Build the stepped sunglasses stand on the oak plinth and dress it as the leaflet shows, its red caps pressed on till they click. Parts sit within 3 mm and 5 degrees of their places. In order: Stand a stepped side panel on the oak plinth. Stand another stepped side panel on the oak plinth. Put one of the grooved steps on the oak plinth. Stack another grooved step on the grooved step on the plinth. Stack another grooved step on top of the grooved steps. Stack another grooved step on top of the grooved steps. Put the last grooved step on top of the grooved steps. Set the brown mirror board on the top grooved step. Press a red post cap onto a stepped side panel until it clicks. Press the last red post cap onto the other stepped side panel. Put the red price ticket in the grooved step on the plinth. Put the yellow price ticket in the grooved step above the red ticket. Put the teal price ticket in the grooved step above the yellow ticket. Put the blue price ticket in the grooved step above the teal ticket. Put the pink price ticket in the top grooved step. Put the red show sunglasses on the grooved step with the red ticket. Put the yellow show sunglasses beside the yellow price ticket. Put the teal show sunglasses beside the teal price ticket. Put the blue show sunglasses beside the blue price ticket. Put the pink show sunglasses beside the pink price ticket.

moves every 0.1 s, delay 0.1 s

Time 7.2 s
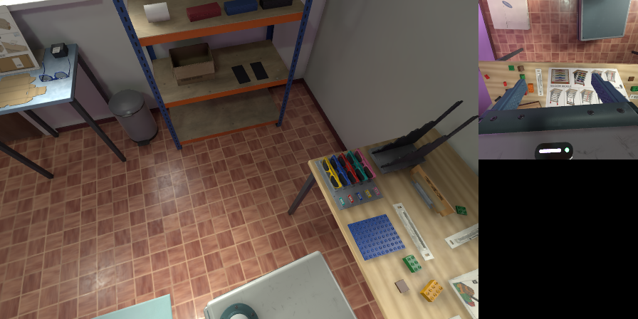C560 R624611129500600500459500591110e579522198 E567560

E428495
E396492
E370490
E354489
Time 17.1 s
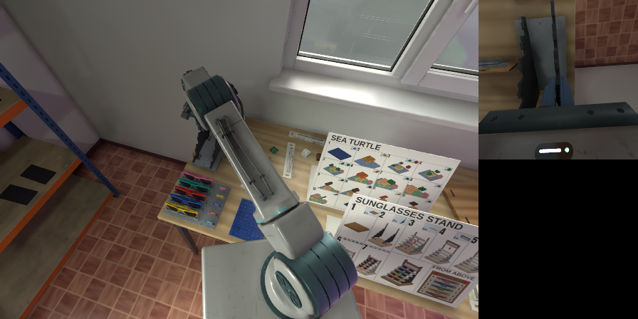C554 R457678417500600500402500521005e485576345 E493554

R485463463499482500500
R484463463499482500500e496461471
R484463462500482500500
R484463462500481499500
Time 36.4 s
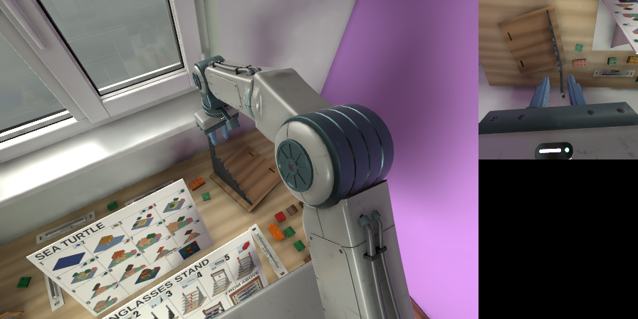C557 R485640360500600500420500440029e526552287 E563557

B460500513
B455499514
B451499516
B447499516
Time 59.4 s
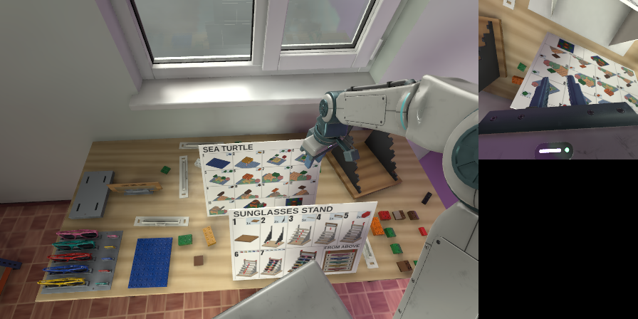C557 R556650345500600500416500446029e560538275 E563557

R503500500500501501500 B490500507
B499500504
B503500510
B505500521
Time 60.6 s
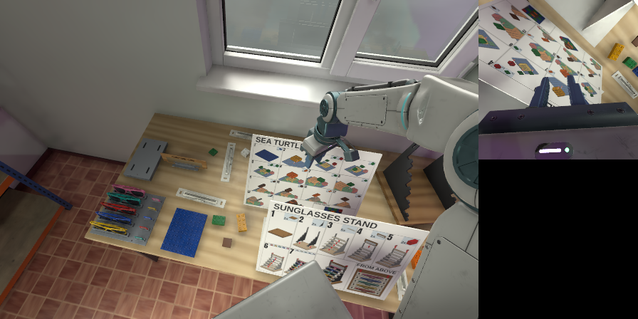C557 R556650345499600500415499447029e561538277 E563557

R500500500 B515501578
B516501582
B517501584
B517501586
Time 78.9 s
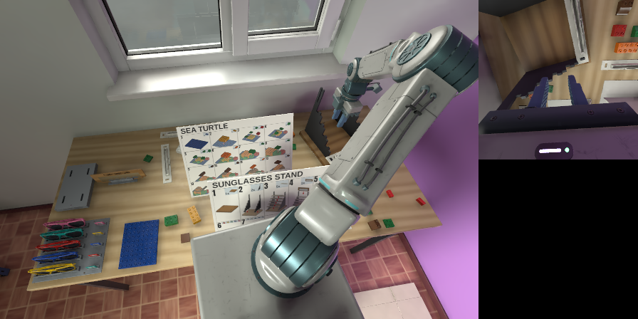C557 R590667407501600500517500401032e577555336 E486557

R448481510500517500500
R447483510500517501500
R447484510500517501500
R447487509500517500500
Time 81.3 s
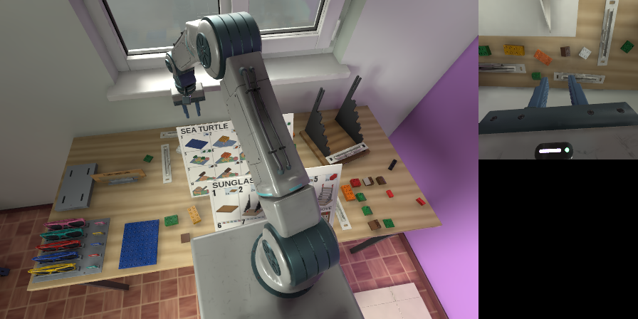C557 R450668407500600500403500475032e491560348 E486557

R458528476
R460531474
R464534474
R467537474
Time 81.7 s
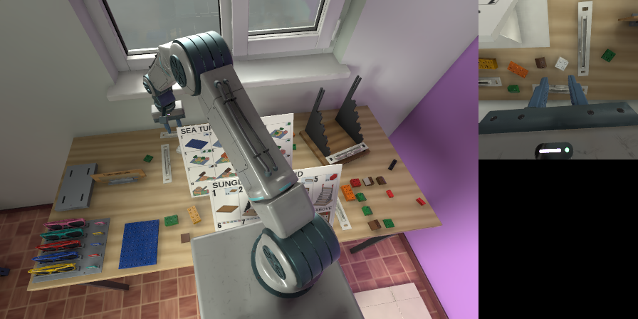C557 R432681396500600500403500476032e478569346 E486557

R472541477
R477544480
R486541487
R494534494
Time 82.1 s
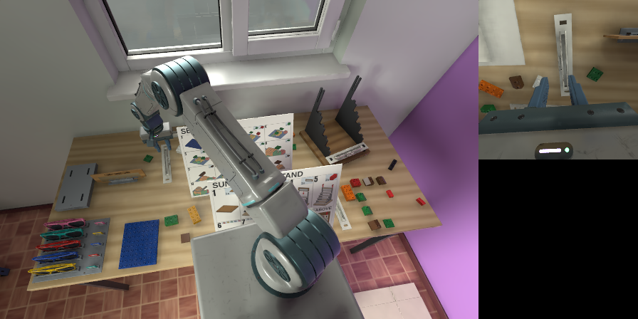C557 R421699386500600500403500476032e469581344 E486557

R499519498
R500506499
hold
hold
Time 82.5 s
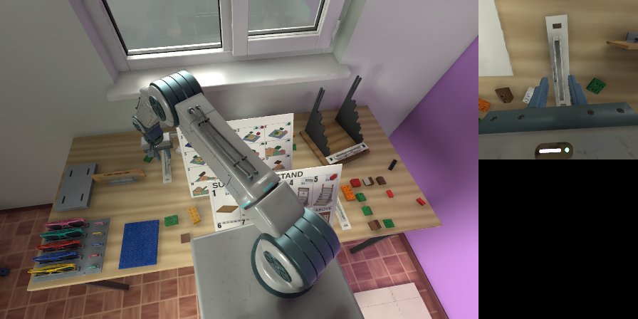C557 R420706385500600500403500476032e468585345 E486557

R500512499
R501523498
R501526498500499500500
R500519499
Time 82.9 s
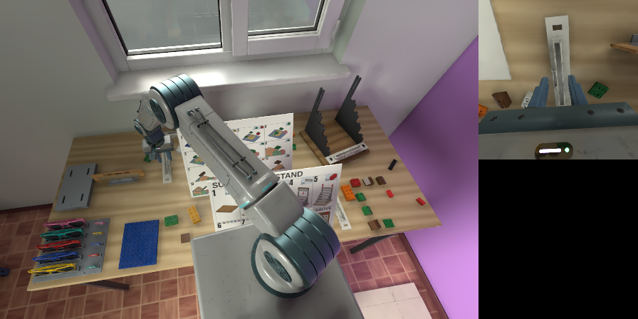C557 R420712385500600500403500476032e467590346 E486557

R500511499
hold
hold
R501499500500500500468
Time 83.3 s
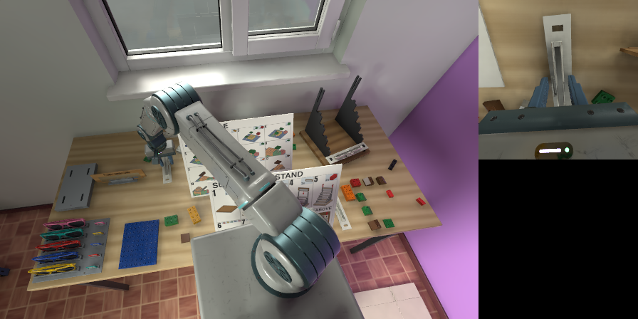C557 R420716384500600500403500475032e466593346 E486557

hold
hold
R500500500
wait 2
R500483500
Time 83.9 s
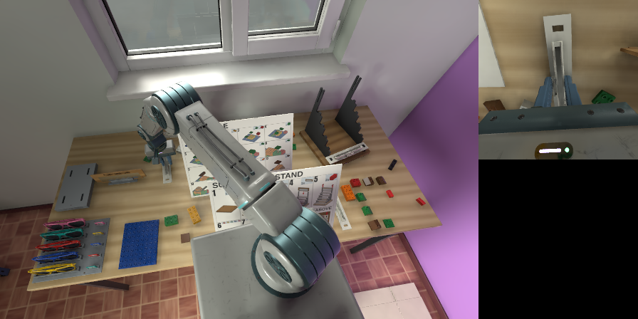C557 R420716384500600500403500475020e466593346 E486557

R500466500
R501452501
R503447501500501500500
R504444502500503500500
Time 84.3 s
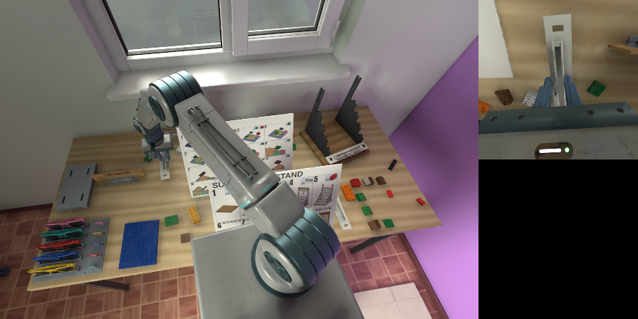C557 R420701385499600500403499475020e469578343 E486557

R506444502500506499500e515462491
R508445504499509499500
R510445505499510500500
R514446505500510500500
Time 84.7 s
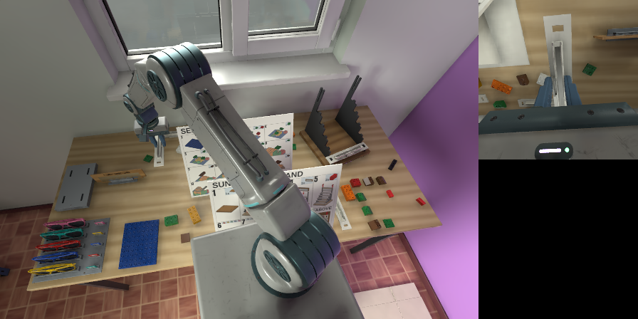C557 R424674386500600500401500487020e476562339 E486557

R518448506500510500500
R522450507500510500500
R527452508499510500500
R532456507499509499500
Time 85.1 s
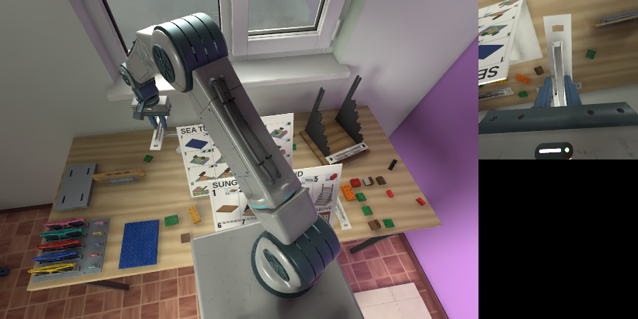C557 R431654389499600500400499500020e485548334 E486557

R538460508500509499500
R542466507500510500500
R547471505500510500500
R551478504500510500500
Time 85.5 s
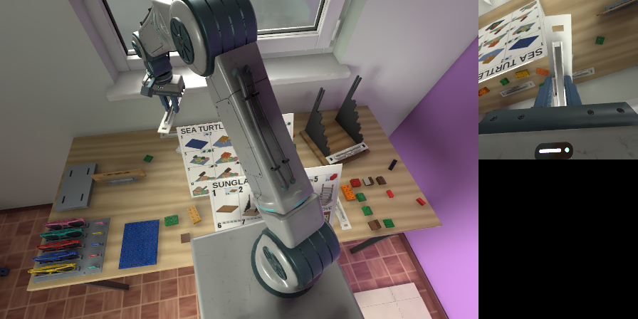C557 R451637392500600500401500517020e496538328 E486557

R553483502500510500500
R554489500499510500500
R555494499499510499500
R556498498500510499500
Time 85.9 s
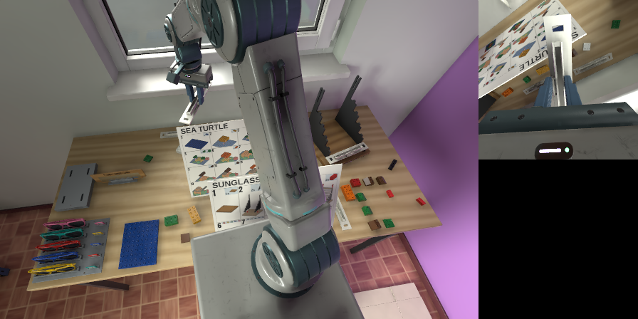C557 R471632393499600500404499530020e507530323 E486557

R556500497500510500500
R556502496500510500500
R555505496500509500500
R554507496500509500500
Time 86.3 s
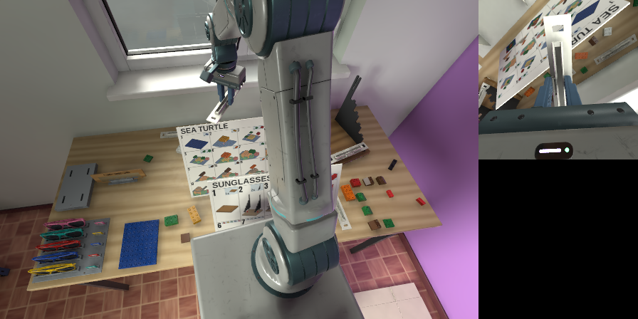C557 R495632392500600500410500543020e516526319 E486557

R554509496500510499500
R555510496500510499500
R554511495500510500500
R554513494500510500500
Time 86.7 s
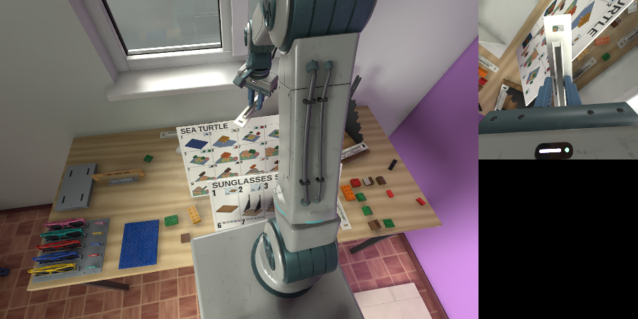C557 R519636390500600500417500556020e523526319 E486557

R554514495500510500500
R553515496500510500500
R553516496500510500500
R553517496500510499500
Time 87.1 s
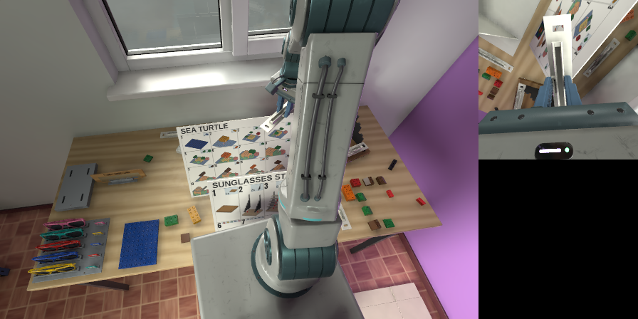C557 R542643388499600500427499568020e530528323 E486557

R553518497500510499500
R552520498500509500500
R551521498500509500500
R551522499500510500500
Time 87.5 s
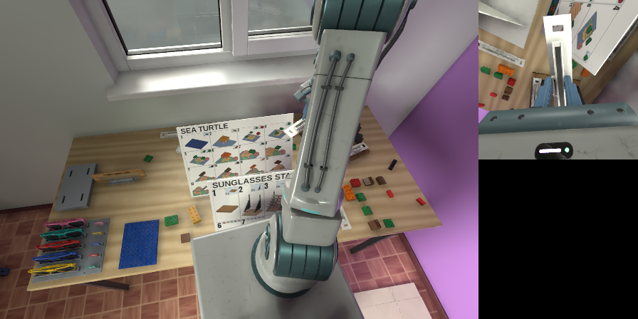C557 R565651387499600500437500578020e540533330 E486557

R550523501500510499500
R549525503500510499500
R548527505501510500500
R546530507501509500500
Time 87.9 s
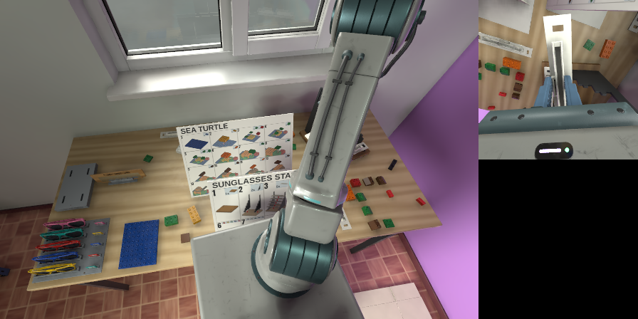C557 R589663389499600500451500587020e551542339 E486557

R545532509500508500500
R542534513
R539535516
R533537519501500499500
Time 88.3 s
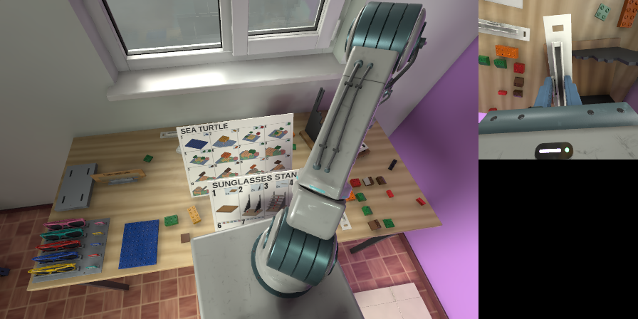C557 R605676393499600499458500591020e564558348 E486557

R526538521
R513535518
R502528511
R497515506
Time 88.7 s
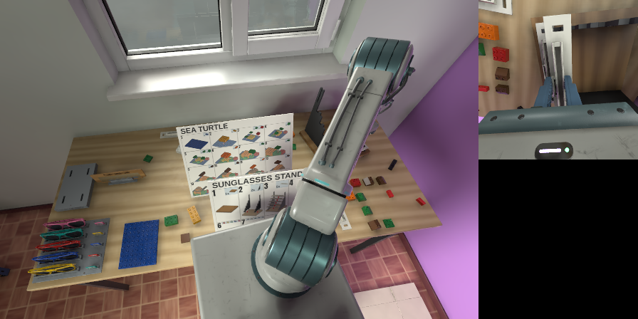C557 R614692400499600500458500591020e570574354 E486557

hold
hold
hold
hold
R499501501
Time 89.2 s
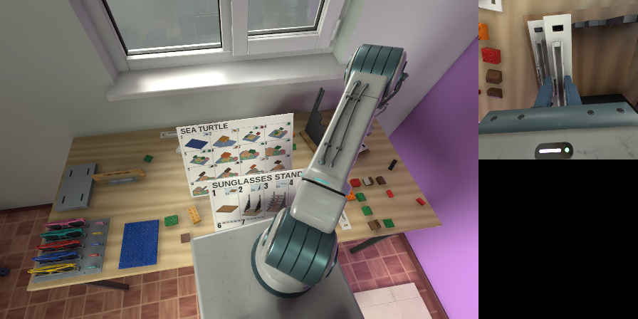C557 R614694401500600500458500591020e570575354 E486557

R498503501
R498504501
R499503501
R500502500
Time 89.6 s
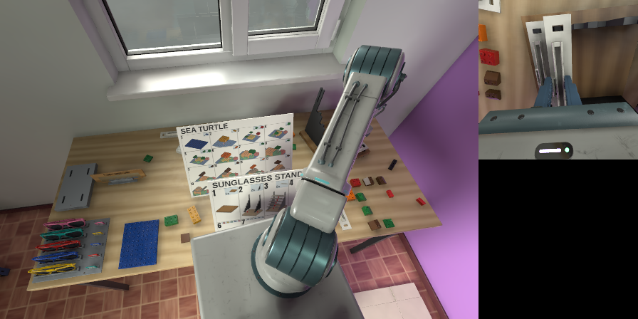C557 R613696402500600500458500591020e570576355 E486557

R500502500
R500503500
R500503500
R500502500
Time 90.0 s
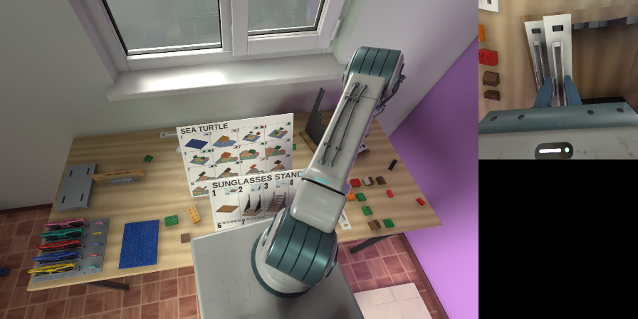C557 R613697402500600500458500591020e570577355 E486557

hold
hold
R500502500
R500504500
R500504500
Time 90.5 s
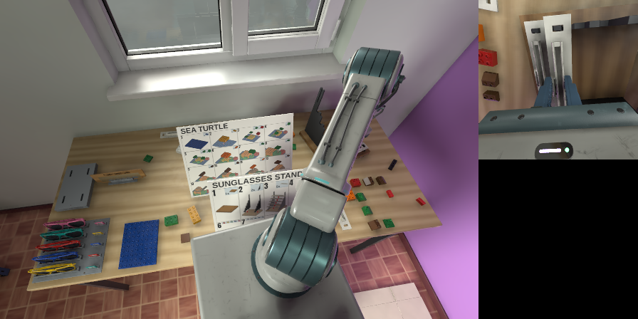C557 R613698402500600500458500591020e571578355 E486557

R500503500
R500502500
hold
hold
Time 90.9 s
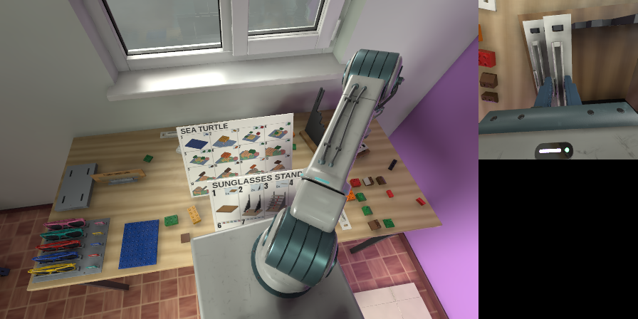C557 R613699402500600500458500591020e571578356 E486557

R500501500500500500512
hold
hold
hold
hold
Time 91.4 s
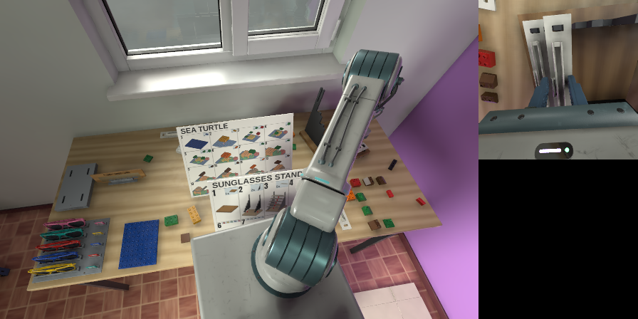C557 R613699402500600500458500591032e571578356 E486557

hold
R498483500
R496467502501501501500
R489456506502502501500
R480455510502503501500
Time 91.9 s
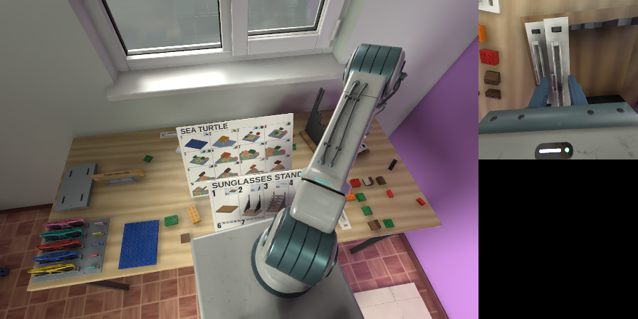C557 R611687403499600502459498591032e568570353 E486557

R471456513502504501500
R465460513502504501500
R460466513502503501500
R455472513502503501500
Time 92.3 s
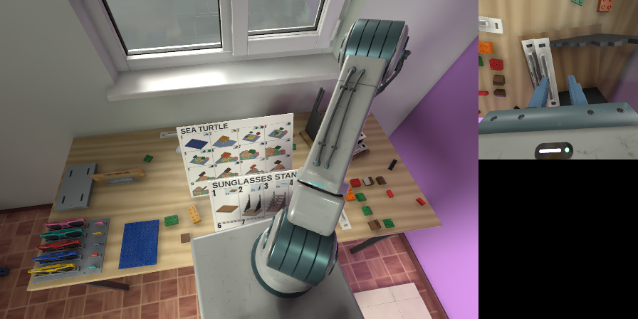C557 R599672408498600505464495593032e557557350 E486557

R451478512503504501500
R449483510503504501500
R447489509503503502500
R446494509502503501500
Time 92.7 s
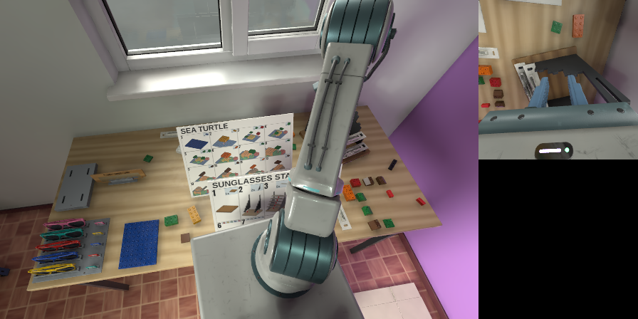C557 R578663412497600509469490595032e544548347 E486557

R446497508502504501500
R445499508503504501500
R446502507503503501500
R446505507503503501500
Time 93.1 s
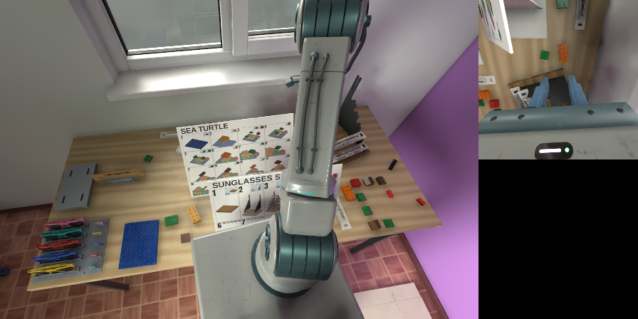C557 R554662416496599513474486596032e531545346 E486557

R446507506503504501500
R446507506503504501500
R446509505503503501500
R446511505503503500503
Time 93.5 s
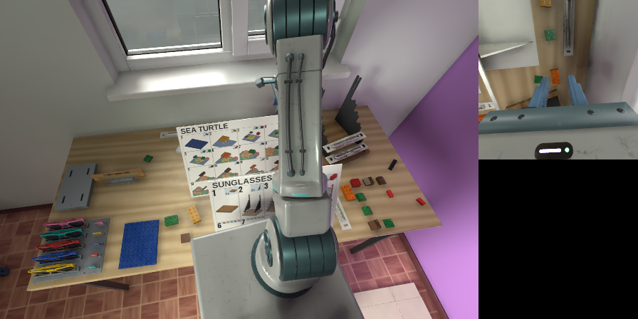C557 R531665418496598518480482596032e519546346 E486557

R447512505503504500500
R447513505503504501500
R448514505503503501500
R448516504502503500500
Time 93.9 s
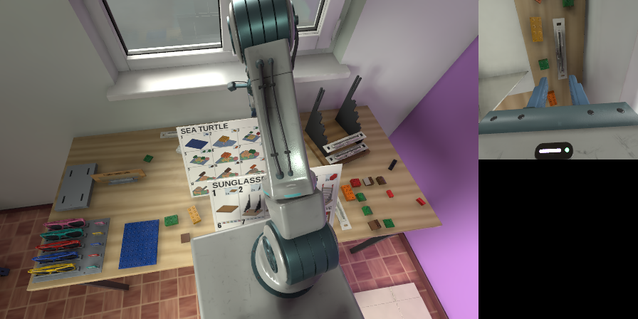C557 R508670420496597522485478596035e504550346 E486557

R447517504502503500500
R447517504503503500500
R449518503
R449519503
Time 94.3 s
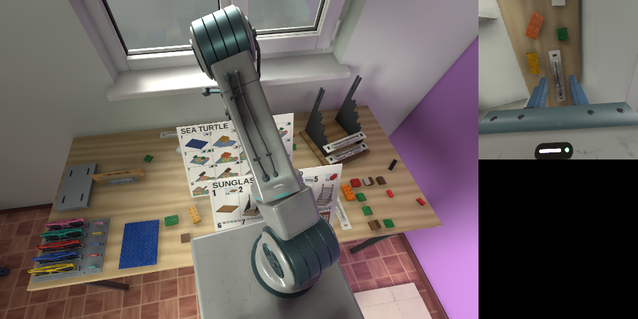C557 R485678422498597525489475596035e488559345 E486557

R449519503
R449520503
R450520503
R450521502
